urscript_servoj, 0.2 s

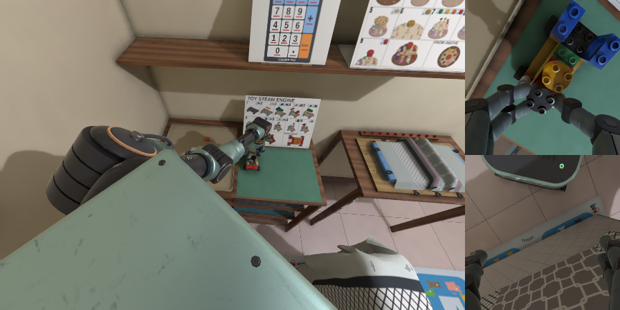R joints -29 11 64 16 -36 -23, 103 -332 687, 0 0 -100, 97 26 0, 126, tips 0 -75 146, 12 74 147, -12 74 147. L joints 31 8 47 6 -81 157, 552 322 902, -4 2 -100, 95 -30 -5, 22, tips 0 19 145, 12 -21 146, -12 -19 146. Torso joints 935. Base. Head 44 56. Camera 103 49 1685, 40 39 -83, 69 -72 0
servoj([-0.5064, 0.1920, 1.1174, 0.2832, -0.6204, -0.3977]) # right
rq_move(0) # right
set_thumb([0.000, -0.075, 0.146]) # right
set_index([0.012, 0.074, 0.147]) # right
set_middle([-0.012, 0.074, 0.147]) # right
servoj([0.5454, 0.1457, 0.8164, 0.1073, -1.4092, 2.7336]) # left
rq_move(211) # left
set_thumb([0.000, 0.019, 0.145]) # left
set_index([0.012, -0.021, 0.146]) # left
set_middle([-0.012, -0.019, 0.146]) # left
set_torso([0.935])
set_base([0.000, 0.000, 0.0000])
set_head([0.7657, 0.9750])

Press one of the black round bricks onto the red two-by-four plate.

servoj([-0.5054, 0.1915, 1.1193, 0.2808, -0.6242, -0.3957]) # right
servoj([0.5608, 0.1432, 0.7685, 0.1046, -1.3803, 2.7307]) # left
rq_move(241) # left
set_thumb([0.000, -0.005, 0.134]) # left
set_index([0.012, 0.000, 0.138]) # left
set_middle([-0.012, 0.001, 0.138]) # left
set_base([0.000, 0.000, -0.0003])
set_head([0.7635, 0.9751])
